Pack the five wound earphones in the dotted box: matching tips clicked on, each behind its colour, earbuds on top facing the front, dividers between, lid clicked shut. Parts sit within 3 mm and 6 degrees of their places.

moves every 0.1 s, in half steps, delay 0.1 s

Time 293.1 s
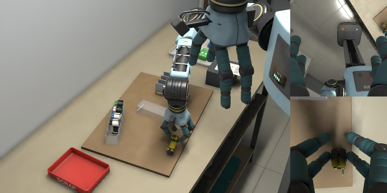C537 R529743514508598515588500452024t519480631i519520631m481521631r481479631e547670576 L531600398500600500469500595112t519566631i519434631m481434631r481566631e598583401

R476482447515498493500
R481494456477498514500
R485504467449500530500m500497499
R491508478442500534500r500503499
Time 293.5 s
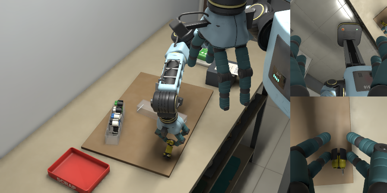C537 R524739505516595528588500452023t519480631i519520631m481521631r481479631e539675562 L531600397500600500469500595112t519566631i519434631m481434631r481566631e598582401

R493506485449500530500
R496502489465500520500m500497499r500504499
R497500492
Rm500496499
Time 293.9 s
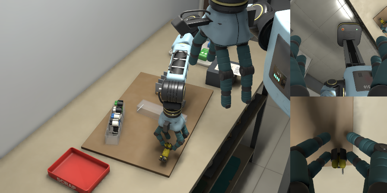C537 R522741502500600501588501452023t519480631i519520631m481520631r481480631e545672573 L531600398500600500469500595112t519566631i519434631m481434631r481566631e598582401

hold
hold
hold
hold
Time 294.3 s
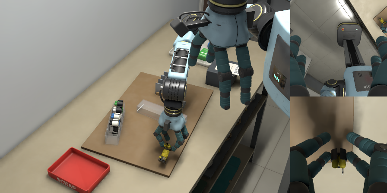C537 R522741501498600497588500452023t519480631i519520631m481520631r481480631e546672574 L531600398500600500469500595112t519566631i519434631m481434631r481566631e598583401

hold
R504500507r500504499
R509498516
R519500532
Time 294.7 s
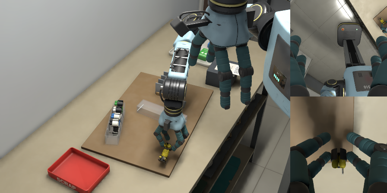C537 R522741502498600497588500452023t519480631i519520631m481520631r481480631e546671575 L531600398500600500469500595112t519566631i519434631m481434631r481566631e598583401

R527500544m500495500r500505500
R533504554502500499500
R534510558503500497500m500495499r500505499
R533520554505500496500
